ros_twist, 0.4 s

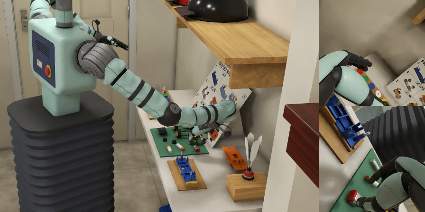R 430 -325 848, 13 28 -95, -89 46 2, 18, tips 13 18 105, 13 61 106, 5 37 62. L 428 297 1106, 35 -90 -26, -84 -42 34, 81, tips 13 10 103, 18 -89 104, 3 -89 105. Base. Camera -619 -1516 1747, 53 74 -42, 82 -57 3

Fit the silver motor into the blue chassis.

right_twist: {linear: {x: 0.017, y: 0.011, z: -0.007}, angular: {x: 0.05, y: -0.04, z: 0.25}}
right_gripper: {position: 0.018}
right_thumb: {thumb_x: 0.000, thumb_y: 0.000, thumb_z: 0.000}
right_index: {index_x: 0.000, index_y: 0.000, index_z: 0.000}
right_middle: {middle_x: 0.000, middle_y: 0.000, middle_z: 0.000}
left_twist: {linear: {x: 0.000, y: 0.000, z: 0.000}, angular: {x: 0.00, y: 0.00, z: 0.00}}
left_gripper: {position: 0.081}
left_thumb: {thumb_x: 0.000, thumb_y: 0.000, thumb_z: 0.000}
left_index: {index_x: 0.000, index_y: 0.000, index_z: 0.000}
left_middle: {middle_x: 0.000, middle_y: 0.000, middle_z: 0.000}
cmd_vel: {linear: {x: 0.000, y: 0.000}, angular: {z: 0.000}}
